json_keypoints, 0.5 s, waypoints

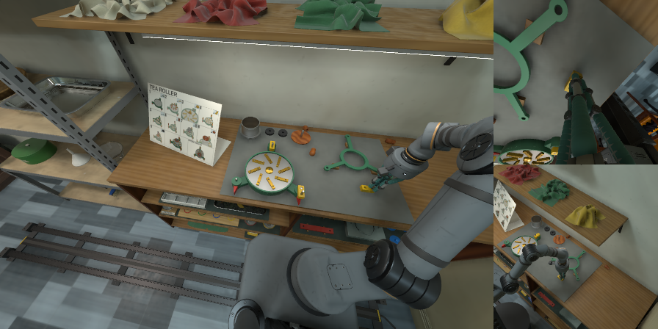R 448 -297 48, 0 -1 -100, -33 -94 0, 9. Base. Camera 12 182 676, 58 11 -81, 18 -98 0
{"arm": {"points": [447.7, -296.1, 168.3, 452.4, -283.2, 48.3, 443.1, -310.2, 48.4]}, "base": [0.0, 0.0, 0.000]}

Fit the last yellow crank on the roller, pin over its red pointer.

{"arm": {"points": [441.2, -254.6, 225.6, 445.2, -246.5, 105.5, 436.6, -264.6, 105.6]}, "base": [0.0, 0.1, 0.000]}
